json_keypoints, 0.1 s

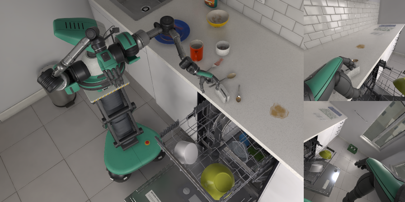R 364 4 1537, 0 0 -100, 100 0 0, 96, tips 15 -12 123, 21 106 124, 4 106 125, -13 107 122, -28 104 102. L 445 506 1135, 52 -12 -85, -39 -91 -11, 67, tips 15 -6 125, 23 -88 125, 6 -88 125, -10 -40 66, -22 -39 60. Camera 1297 -197 2547, -56 21 -80, 50 86 -12
{"right": {"points": [364.0, 3.8, 1657.2, 305.9, 3.7, 1537.3, 421.9, 3.7, 1537.2], "thumb": [14.9, -12.0, 123.1], "index": [21.1, 105.6, 124.2], "middle": [3.9, 106.3, 125.3], "ring": [-12.6, 106.7, 121.6], "little": [-28.2, 104.4, 102.2]}, "left": {"points": [383.1, 519.9, 1236.7, 428.3, 466.3, 1130.1, 462.2, 545.7, 1139.9], "thumb": [14.7, -5.9, 124.5], "index": [23.2, -87.8, 125.4], "middle": [6.0, -87.7, 125.4], "ring": [-9.8, -40.1, 65.9], "little": [-21.6, -39.4, 59.7]}}

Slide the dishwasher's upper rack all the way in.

{"right": {"points": [364.1, 3.9, 1657.2, 306.0, 3.8, 1537.3, 422.0, 3.9, 1537.2]}, "left": {"points": [401.6, 456.1, 1232.4, 433.5, 413.1, 1116.6, 474.9, 487.8, 1132.9], "thumb": [14.7, -6.0, 124.6], "index": [23.2, -87.9, 125.4], "middle": [5.9, -87.7, 125.4], "ring": [-9.8, -40.0, 65.7], "little": [-21.6, -39.5, 59.5]}}
